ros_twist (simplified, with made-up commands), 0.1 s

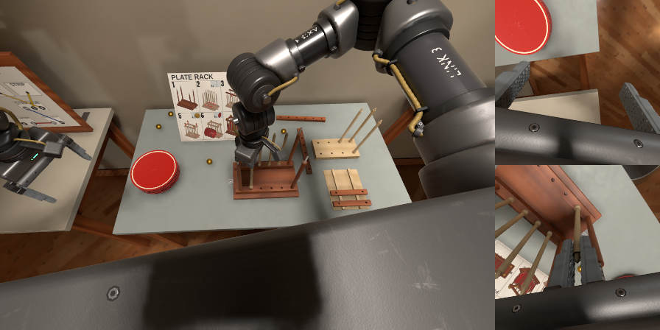R 408 -81 1040, 0 0 -100, -78 62 0, 9. L 402 380 1133, 0 0 -100, -87 50 0, 110. Base. Head -11 61. Camera 114 -13 1573, 47 -9 -88, -18 -98 0

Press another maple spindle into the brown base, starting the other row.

right_twist: {linear: {x: 0.000, y: 0.000, z: 0.000}, angular: {x: 0.00, y: 0.00, z: 0.00}}
right_gripper: {position: 0.000}
left_twist: {linear: {x: 0.000, y: 0.000, z: 0.000}, angular: {x: 0.00, y: 0.00, z: 0.00}}
left_gripper: {position: 0.110}
cmd_vel: {linear: {x: 0.000, y: 0.000}, angular: {z: 0.00}}
head: {pan: 0.00, tilt: 0.00}
